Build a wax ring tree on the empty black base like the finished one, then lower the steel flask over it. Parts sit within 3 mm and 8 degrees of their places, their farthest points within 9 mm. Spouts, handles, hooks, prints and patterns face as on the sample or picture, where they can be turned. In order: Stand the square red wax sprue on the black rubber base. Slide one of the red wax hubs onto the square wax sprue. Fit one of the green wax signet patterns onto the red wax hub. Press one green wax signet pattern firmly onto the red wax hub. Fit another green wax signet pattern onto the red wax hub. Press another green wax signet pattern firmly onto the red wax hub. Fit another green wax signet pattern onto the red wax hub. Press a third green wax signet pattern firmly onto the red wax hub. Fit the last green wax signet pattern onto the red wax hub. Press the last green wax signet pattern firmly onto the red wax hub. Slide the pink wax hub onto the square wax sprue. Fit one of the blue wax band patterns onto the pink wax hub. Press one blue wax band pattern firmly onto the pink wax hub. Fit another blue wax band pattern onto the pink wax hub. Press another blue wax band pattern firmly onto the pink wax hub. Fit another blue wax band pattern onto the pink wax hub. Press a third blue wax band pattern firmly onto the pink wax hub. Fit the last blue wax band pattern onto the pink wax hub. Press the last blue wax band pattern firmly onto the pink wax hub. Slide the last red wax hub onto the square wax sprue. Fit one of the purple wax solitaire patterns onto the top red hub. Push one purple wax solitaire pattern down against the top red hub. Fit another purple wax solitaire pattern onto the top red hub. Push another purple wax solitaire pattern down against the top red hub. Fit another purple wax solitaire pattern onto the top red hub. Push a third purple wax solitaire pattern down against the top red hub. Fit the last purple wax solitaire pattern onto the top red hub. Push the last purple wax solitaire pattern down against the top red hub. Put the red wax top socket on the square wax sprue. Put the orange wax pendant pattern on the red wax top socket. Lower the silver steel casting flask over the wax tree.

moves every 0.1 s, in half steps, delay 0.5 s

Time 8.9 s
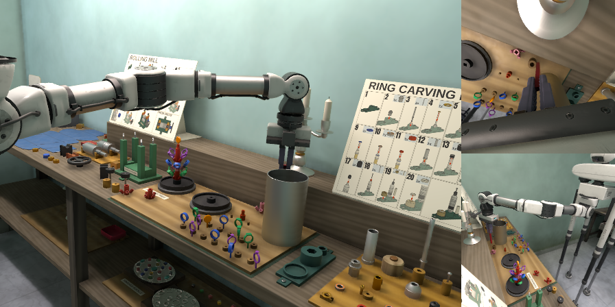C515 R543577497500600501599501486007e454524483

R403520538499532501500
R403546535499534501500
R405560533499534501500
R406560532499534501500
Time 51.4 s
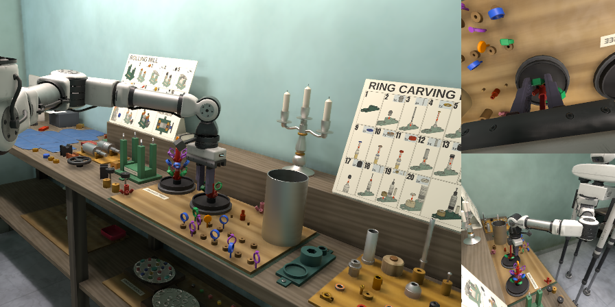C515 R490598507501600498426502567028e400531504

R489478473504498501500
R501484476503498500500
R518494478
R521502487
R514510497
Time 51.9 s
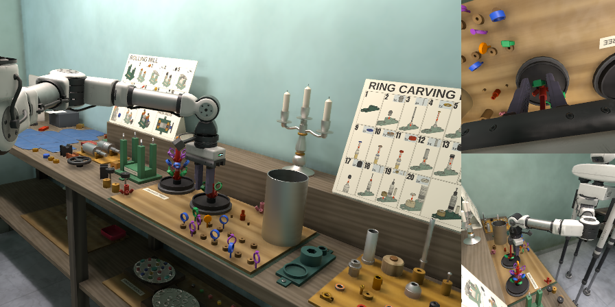C515 R489597506501600499426502567029e399530504

R504512504
R503512506
R503508506
R503506506
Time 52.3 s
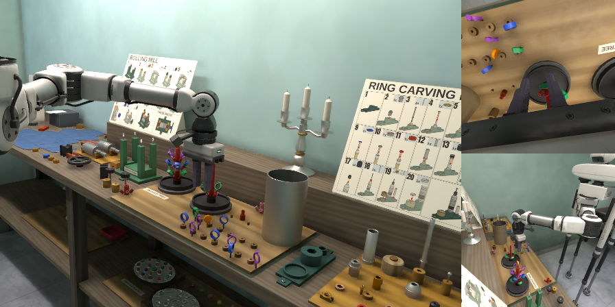C515 R489594502501600501425500566029e398528504

R500500503
R497496497
R496494496
hold
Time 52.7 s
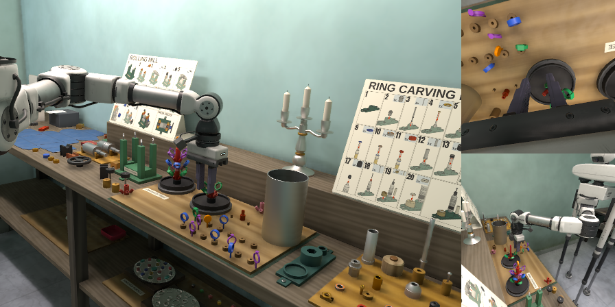C515 R491596501501600501425501566029e400529504

R499498499
hold
hold
R498496493497502506500
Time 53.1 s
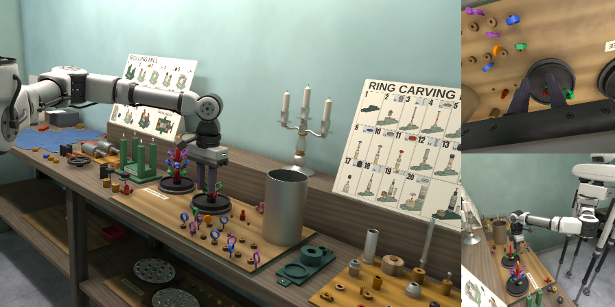C515 R491596502501600501425501566029e400529504

R495492485492506512500
R491498475485512519500
R488510472479516525500
R486516468477518527500
R486518468477516527500
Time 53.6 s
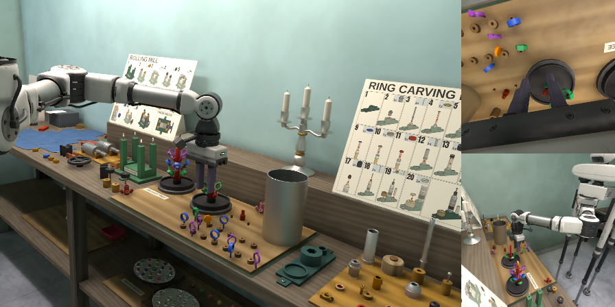C515 R491595501501600501425501566029e400528504

R486516468478516526500
R486516468477516525500
R489512473479514519500e537510493
R491510480483508515500e528492494
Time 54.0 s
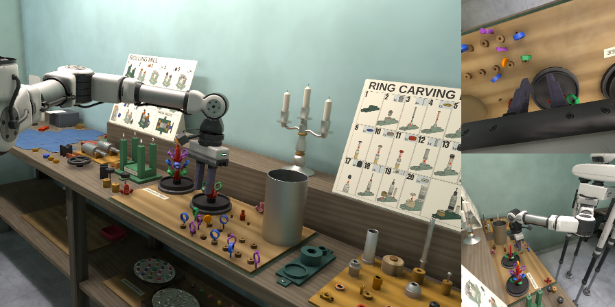C515 R489595497489599492430498571029e406529503

R496504490492504509500e518488495
Re508492497
hold
hold
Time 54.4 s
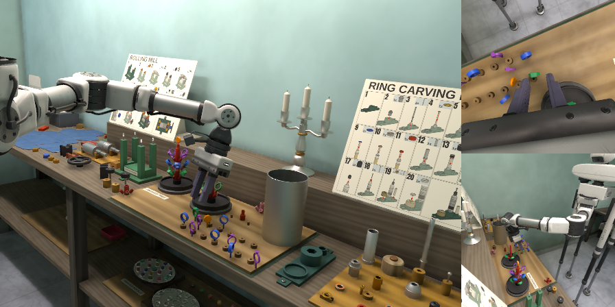C515 R486599490469592478440498580029e415533502

hold
hold
R500510500
R500520500
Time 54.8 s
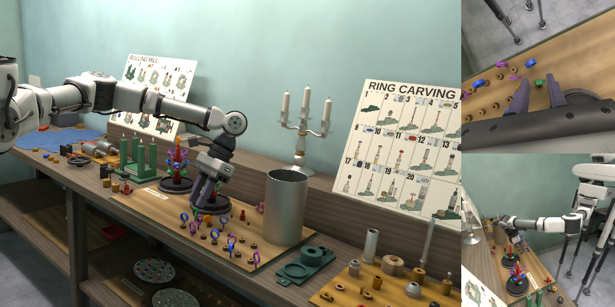C515 R485600488461588473443500582029e419531501

R499528499
R499528499
R500526500
R500520500
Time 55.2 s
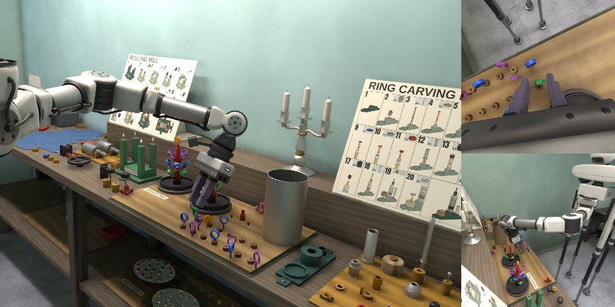C515 R485600488461588473443500582029e419531501

R500512500
hold
hold
R500500500500500500493
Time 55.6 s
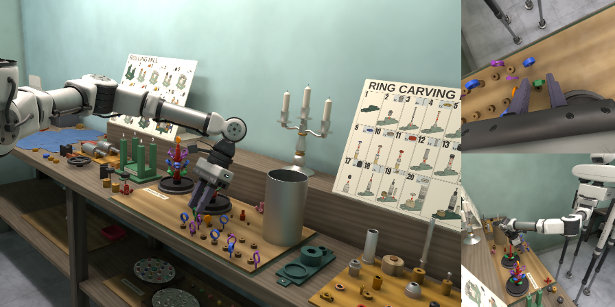C515 R485605487461588473443500582029e419534501

hold
hold
hold
hold
